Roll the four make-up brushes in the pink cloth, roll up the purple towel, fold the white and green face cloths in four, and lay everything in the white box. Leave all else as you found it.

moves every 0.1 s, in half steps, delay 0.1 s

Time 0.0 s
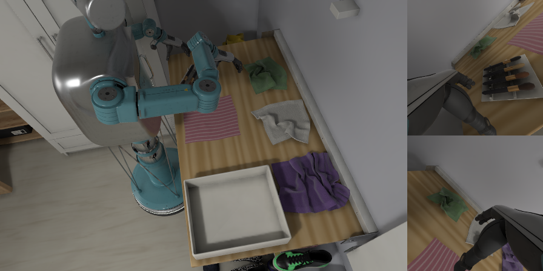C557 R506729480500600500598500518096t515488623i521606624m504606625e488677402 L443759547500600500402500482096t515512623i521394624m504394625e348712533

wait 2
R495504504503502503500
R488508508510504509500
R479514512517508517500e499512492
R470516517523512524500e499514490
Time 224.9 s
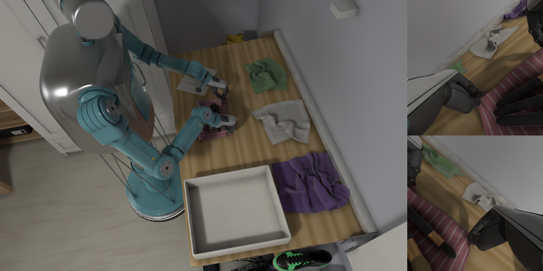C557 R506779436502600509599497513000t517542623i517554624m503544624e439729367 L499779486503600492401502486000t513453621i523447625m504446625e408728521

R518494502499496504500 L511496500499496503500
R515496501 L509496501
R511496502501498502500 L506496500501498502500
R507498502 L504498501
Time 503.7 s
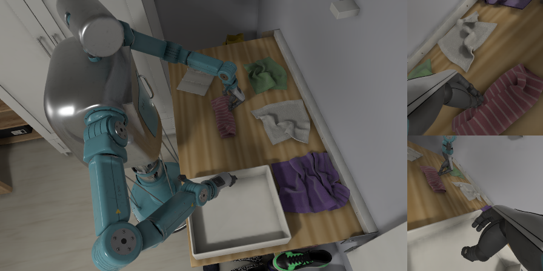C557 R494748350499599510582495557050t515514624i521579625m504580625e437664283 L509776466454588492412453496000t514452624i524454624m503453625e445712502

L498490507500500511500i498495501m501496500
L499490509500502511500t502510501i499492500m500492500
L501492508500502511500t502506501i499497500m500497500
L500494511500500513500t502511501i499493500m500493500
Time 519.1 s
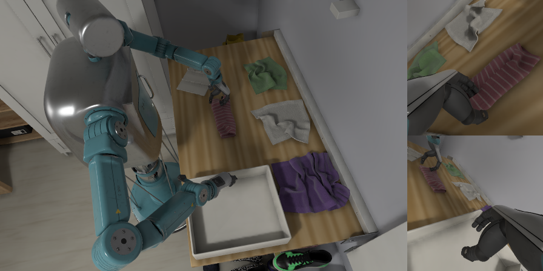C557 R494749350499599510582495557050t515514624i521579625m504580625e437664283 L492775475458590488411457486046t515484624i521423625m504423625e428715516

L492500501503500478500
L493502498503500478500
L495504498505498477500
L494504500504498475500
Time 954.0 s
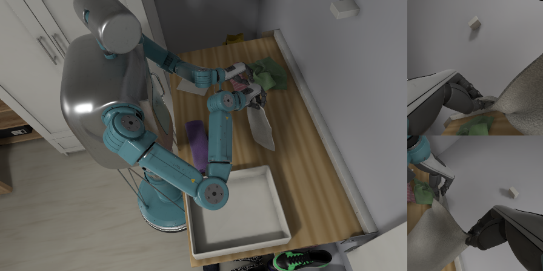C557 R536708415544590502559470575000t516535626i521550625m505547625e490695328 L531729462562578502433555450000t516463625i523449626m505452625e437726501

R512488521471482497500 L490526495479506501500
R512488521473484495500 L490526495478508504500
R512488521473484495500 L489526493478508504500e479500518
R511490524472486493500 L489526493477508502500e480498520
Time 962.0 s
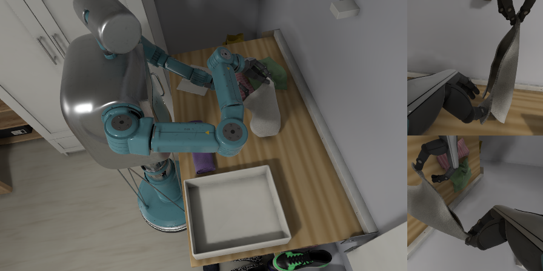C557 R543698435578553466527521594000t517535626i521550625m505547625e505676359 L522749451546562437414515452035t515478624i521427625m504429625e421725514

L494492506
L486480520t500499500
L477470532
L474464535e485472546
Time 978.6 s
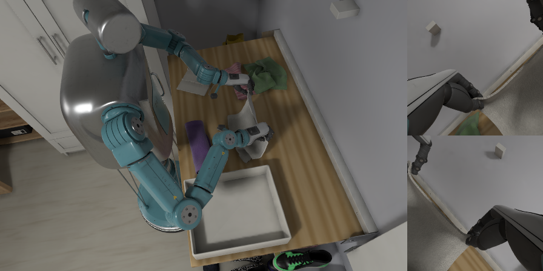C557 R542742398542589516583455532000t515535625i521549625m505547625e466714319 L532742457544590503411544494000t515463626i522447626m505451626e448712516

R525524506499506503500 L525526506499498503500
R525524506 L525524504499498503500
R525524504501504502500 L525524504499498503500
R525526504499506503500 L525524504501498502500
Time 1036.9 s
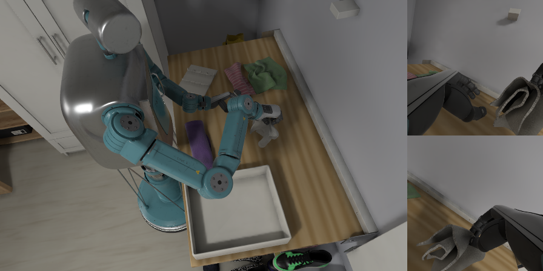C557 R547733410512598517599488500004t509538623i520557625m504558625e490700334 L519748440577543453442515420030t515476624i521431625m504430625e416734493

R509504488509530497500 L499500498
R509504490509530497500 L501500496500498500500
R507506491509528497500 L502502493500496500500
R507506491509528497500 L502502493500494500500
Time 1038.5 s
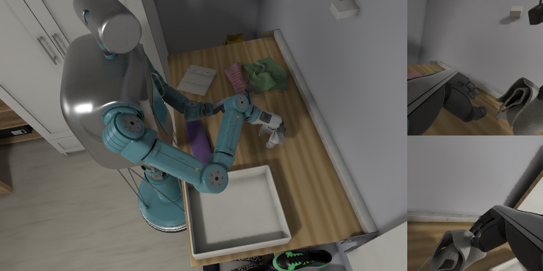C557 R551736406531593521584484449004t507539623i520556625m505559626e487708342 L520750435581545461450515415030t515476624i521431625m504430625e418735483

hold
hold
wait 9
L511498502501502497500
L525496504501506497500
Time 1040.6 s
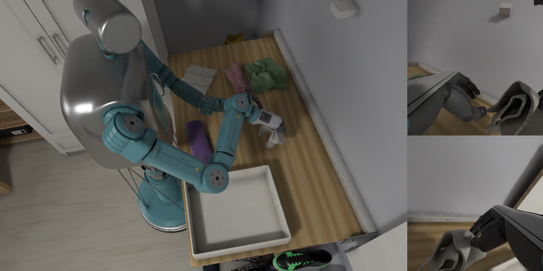C557 R551736406531592522584484448004t507539623i520556625m505559626e487707341 L539748435577541452441520422030t515476624i521431625m504430625e432732486

L536512483
L536518476
L534522475
L534520477
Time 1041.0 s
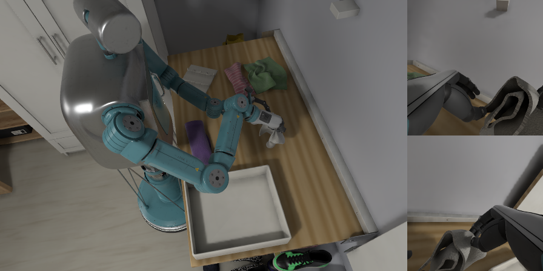C557 R551736406531592522584484448004t507539623i520556625m505559626e487707341 L547752431577542452440520422030t515476624i521431625m504430625e439730479

L527516482
L521510486
L510506492
hold
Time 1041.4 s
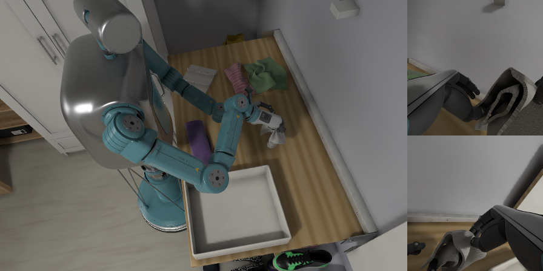C557 R551736406531592522584484448004t507539623i520556625m505559626e487707341 L551754428577542452440520422030t515476624i521431625m504430625e443728475

hold
hold
hold
hold
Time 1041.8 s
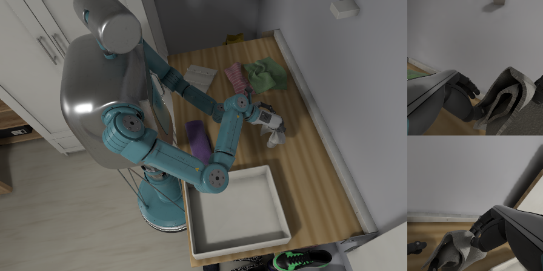C557 R551736406531592522584484448004t507539623i520556625m505559626e487707341 L551754428577542452440520422030t515476624i521431625m504430625e443728475

hold
hold
L497502499t500497500i500503500m500504500e506498506
L496502495t500496500i500505500m500505500e506496506
L495502493t500496500i500505500m500505500e505498502
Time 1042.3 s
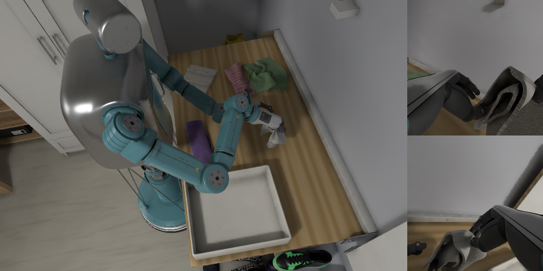C557 R551736406531592522584484448004t507539623i520556625m505559626e487707341 L551754428577542452440520422026t515474624i521433625m504433625e444728476

L495500493t500496500i500505500m500505500
Lt500496500i500505500m500505500
Lt500496500
Lt500496500
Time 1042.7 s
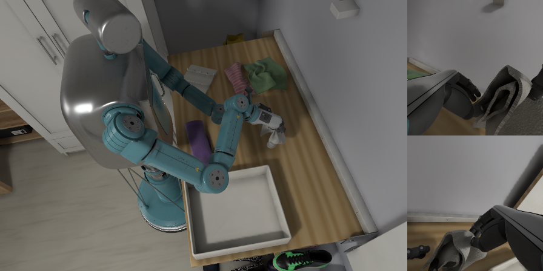C557 R551736406531592522584484448004t507539623i520556625m505559626e487707341 L550754427577542452441520422015t515469624i521439625m504439625e444728475

Lt500496500i500505500m500505500
Lt500496500i500505500m500505500
Lt500496500i500505500m500505500
Lt500496500i500506500m500506500
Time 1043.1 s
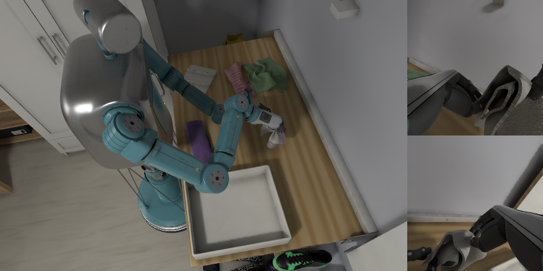C557 R551736406531592522584484448004t507539623i520556625m505559626e487707341 L550754427577542452440520422006t516465624i521444626m504444626e444728475

Lt500496500i500506500m500506500
Lt500496500i500506499m500506499
Lt500494500i500507498m500506499
Lt500496499i500505498m500503499
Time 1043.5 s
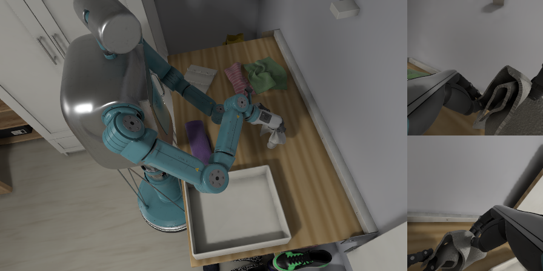C557 R551736406531592522584484448004t507539623i520556625m505559626e487707341 L550754427577542452440520422000t515464626i522448626m504450626e444728475

Lt501488496i499509497m500504498
Lt502478492i498515494m501507496
Lt503472488i497519491m501509495
Li497518492
hold
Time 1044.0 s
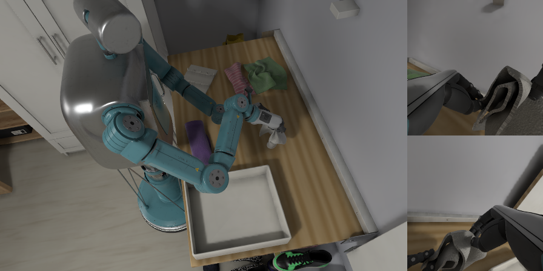C557 R551736406531592522584484448004t507539623i520556625m505559626e487707341 L550754427577542452440520422000t515463625i523451625m504451625e444728475

Li497517492
Lt504473489
hold
hold
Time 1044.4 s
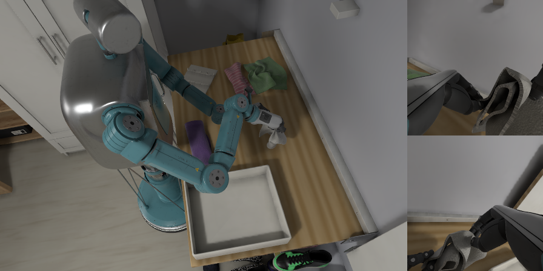C557 R551736406531592522584484448004t507539623i520556625m505559626e487707341 L550754427577542452440520422000t514463625i522451625m504451625e444728475

hold
hold
hold
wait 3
L499494509505502502500
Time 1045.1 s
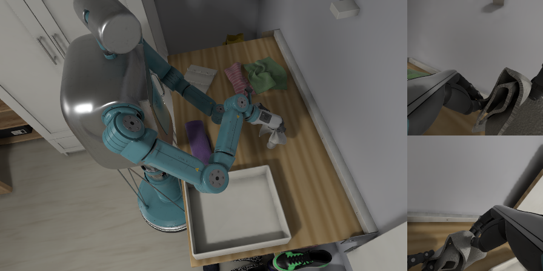C557 R551736406531592522584484448004t507539623i520556625m505559626e487707341 L550754427577542452440520422000t514463625i522451625m504451625e444728475

L498484518512504504500
L495472527519508506500
L492460532524510506500
L491454535526510508500
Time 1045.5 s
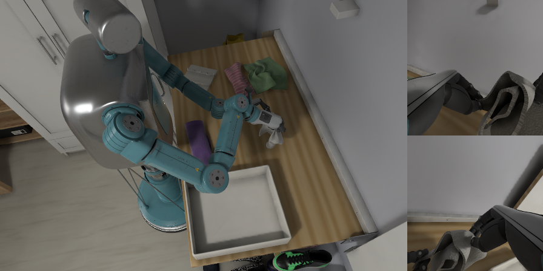C557 R551736406531592522584484448004t507539623i520556625m505559626e487707341 L549749432573550454436527428000t514463625i522452625m504451625e443728483

L492454531526508508500
L493462522523506505500
L495472515517504505500
L496484508510502503500
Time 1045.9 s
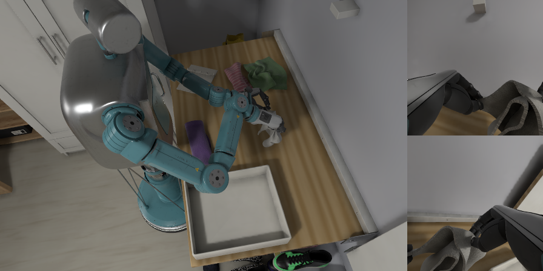C557 R551736406531592522584484448004t507539623i520556625m505559626e487707341 L547742437568561459431535436000t514463625i522452625m504451625e444726491

L499494503
hold
hold
hold
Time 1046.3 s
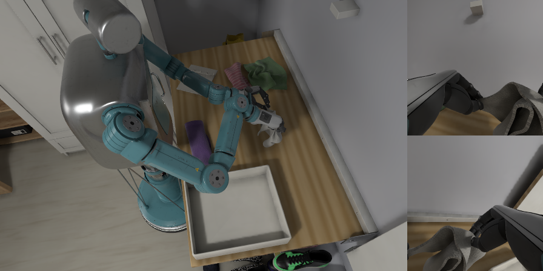C557 R551736406531592522584484448004t507539623i520556625m505559626e487707341 L547741437568562460431535437000t514463625i522452625m504451625e444726491

hold
hold
hold
hold
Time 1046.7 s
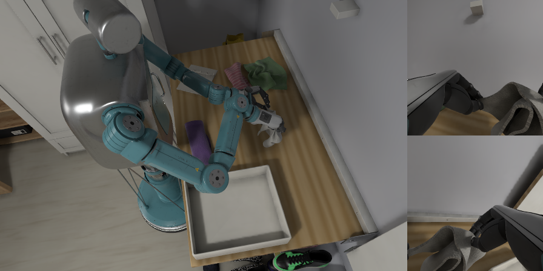C557 R551736406531592522584484448004t507539623i520556625m505559626e487707341 L547741437568561460431535437000t514463625i522452625m504451625e444726491

hold
hold
hold
hold
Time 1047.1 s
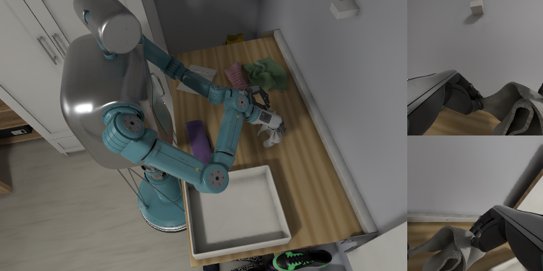C557 R551736406531592522584484448004t507539623i520556625m505559626e487707341 L547741437568561460431535437000t514463625i522452625m504451625e444726491

hold
hold
hold
hold
hold
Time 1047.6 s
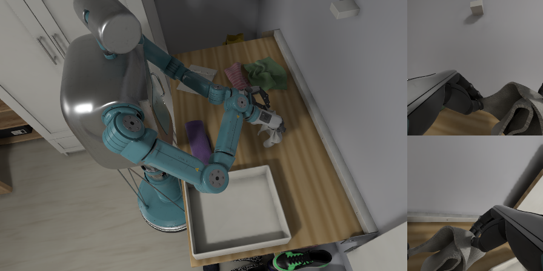C557 R551736406531592522584484448004t507539623i520556625m505559626e487707341 L547741437568561460431535437000t514463625i522452625m504451625e444726491

hold
hold
hold
hold
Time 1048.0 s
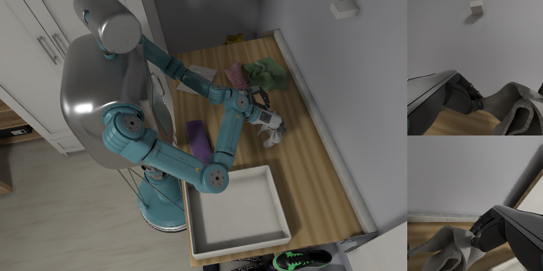C557 R551736406531592522584484448004t507539623i520556625m505559626e487707341 L547741437568561460431535437000t514463625i522452625m504451625e444726491

hold
hold
Rt509515495i500492497m500494497
Rt508501499i500502499m500503499
Rt508486501i500514500m500512499
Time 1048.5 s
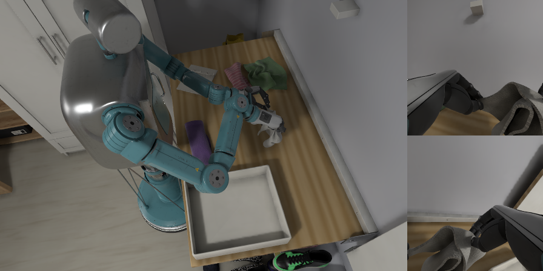C557 R551736406531592522584484448004t507539623i521556625m505560626e487707341 L547741437568561460431535437000t514463625i522452625m504451625e444726491

Rt507481502i500518501m500514500
Rt505480501i500517501m500513500
Rt501489500i500508500m500506500
Rt500497500i500502500
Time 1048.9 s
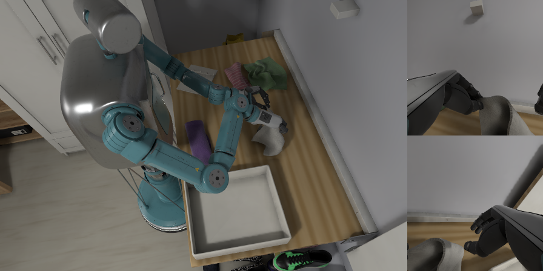C557 R551736406531592522584484448039t516520625i521575626m505574625e487707341 L547741437568561460431535437000t513463625i522452625m504451625e444726491

Ri500499500
Rm500499500
hold
hold
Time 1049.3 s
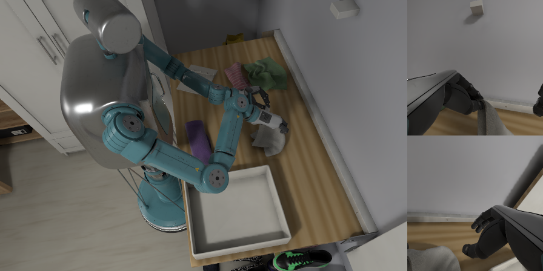C557 R551736406531592522584484448040t515519625i521574625m505574625e487707341 L547741437568561460431535437000t513463625i522452625m504451625e444726491

hold
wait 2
R497490492502496499500 L499490504502500499500
R495480485504492499500 L499480509506502500500
R489482474508492497500 L498466513513502502500e514486522
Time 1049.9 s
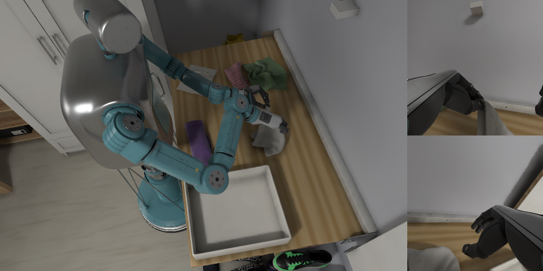C557 R551734405531592524585484450040t515519625i521574625m505574625e487707339 L547739438568562461431537438000t513463625i522452625m504451625e445726492

R482490466511492496500t500501500i500499500 L497454514522502501500e519482523
R473496461516494492500m500499500 L496446512525502499500e522482520
R468498458520494491500t500502500i500498500m500498500 L494444508529502498500e522482515
R463502462523496492500t500504499i500497500m500499500 L496444506531502497500e525480510
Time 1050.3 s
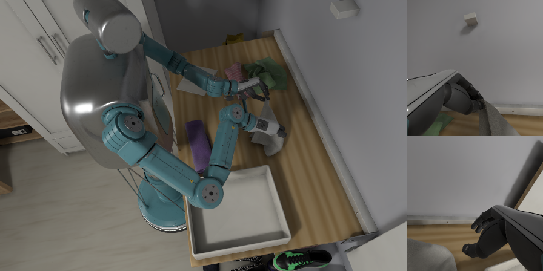C557 R545732396535586537587485453037t515520625i521573625m505573625e480707325 L546728441568569473430549448000t513463625i522452625m504451625e449722496

R462502471523498492500t500502500m500499500 L495444504530502496500e524480506
R457508486521498494500t500503500 L496446499528502494500e523482505
R454512497521500494500t500507499i500496499m500497500 L497450497528502494500e524482502
R451522507521502493500t500501500i500499500m499500500 L499452496527502492500e524480502
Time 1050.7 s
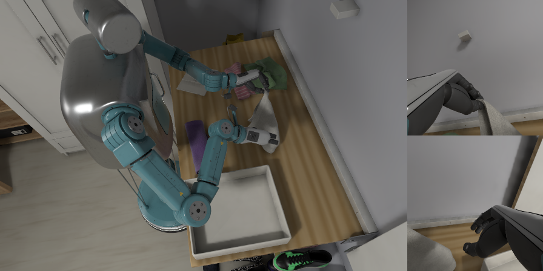C557 R536733394538577550587489451030t515526624i521569625m505571625e471708315 L545717442570570487431561460000t513463625i522452625m504451625e454718498

R448528516521504493500t500505499i500496499m500498500 L499452496525504493500
R451532522521506493500t500498500i500500501 L499456496523504494500
R454530527519506493500t500501500i500499500m500499500 L498458494523504492500
R462526531517506494500t500497500i500501500m500499500 L500460494521504493500
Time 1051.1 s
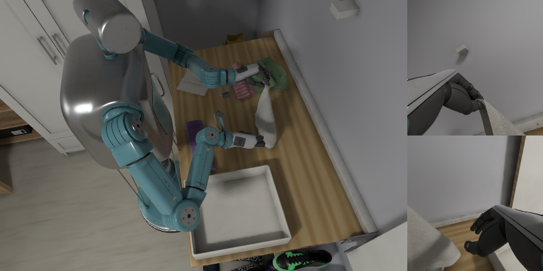C557 R527739398544569558584491447028t515526624i521568625m504570625e462714315 L545709441573568496433569472000t513463625i522452625m504451625e458714498

R465522534516506492500t500498501e475532524 L501464496517504494500
R470520536514508493500 L501468496516504496500
R472518542514508493500 L500472494516504496500
R474516547513510493500 L499472492513504495500
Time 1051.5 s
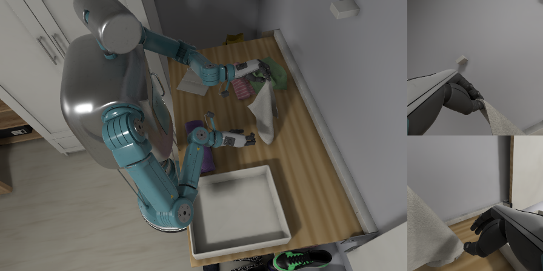C557 R521742406550560563581493442030t515524625i521569625m504570625e456721321 L545702441575566502435574483000t513462625i522452625m504451625e461711498

R475516549511510494500 L500474494511504496500e514482503
R482512545509508495500 L501478496509502497500e513484502
R489508534507506495500 L501486496506502498500e509490501
R493504517 L501494496
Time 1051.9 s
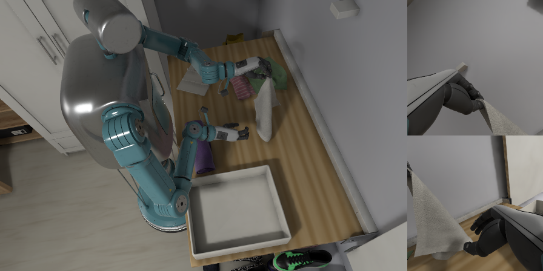C557 R517745416557553563577494436030t515524625i521569625m504570625e452728331 L545697439577564505437577489000t513462625i522452625m504451625e464708499

R498500505
hold
hold
hold
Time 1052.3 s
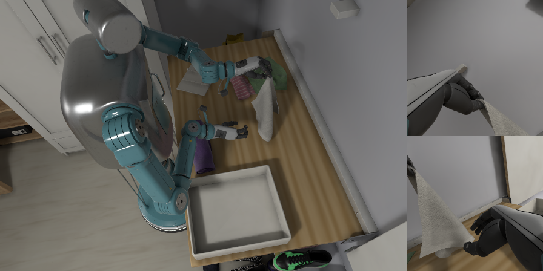C557 R517745416557553563577494436030t515524625i521569625m504570625e452728332 L545697439577564504437577489000t513462625i522452625m504451625e464708499

hold
hold
hold
hold
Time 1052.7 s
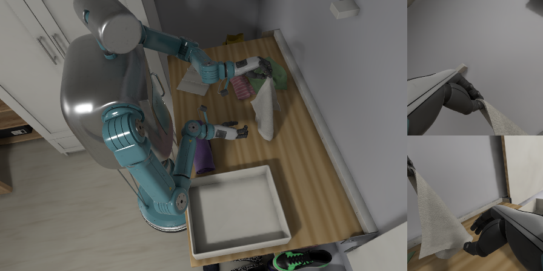C557 R517745416556553563577494436030t515524625i521569625m504570625e452728332 L545697439577564504437577489000t513462625i522452625m504451625e464708499

hold
hold
hold
hold
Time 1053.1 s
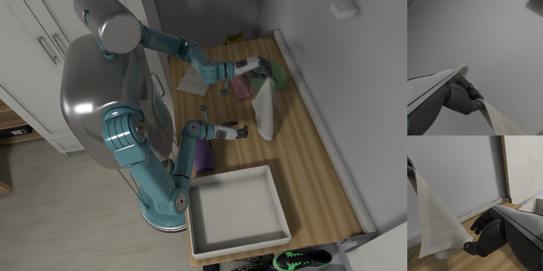C557 R517745416556553563577494436030t515524625i521569625m504570625e452728332 L545697439577564504437577489000t513462625i522452625m504451625e464708499

hold
hold
hold
hold
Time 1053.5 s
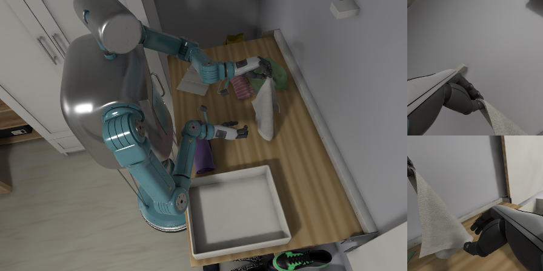C557 R517745416556553563577494436030t515524625i521569625m504570625e452728332 L545697439577564504437577489000t513462625i522452625m504451625e464708499

hold
hold
hold
hold
hold
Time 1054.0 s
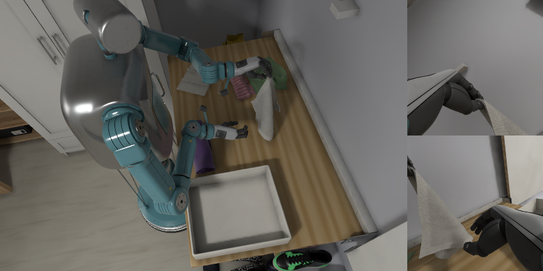C557 R517745416556553563577494436030t515524625i521569625m504570625e452728332 L545697439577564504437577489000t513462625i522452625m504451625e464708499

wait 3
R502500495500498500500 L499500503500504500500
R502500489501494502500 L498500505500510500500
R504498482501492502500 L497500510500516500500
R506498475498490501500 L495498510500522500500
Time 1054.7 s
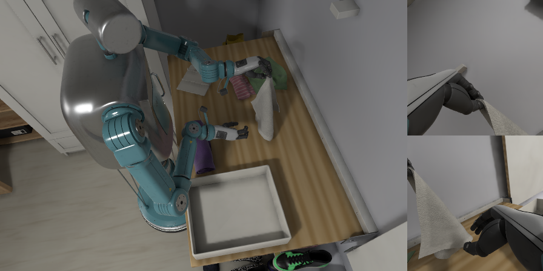C557 R517745414554553565579495438030t515524625i521569625m504570625e452727329 L545697440577564501436577492000t513462625i522452625m504451625e462708503

R506498475498488501500 L494498513500524500500
R506496476500488500500e512472457 L494498513502524499500
R506496476500488500500 L495498510502524499500
R506498476500488500500 L495498510500524500500
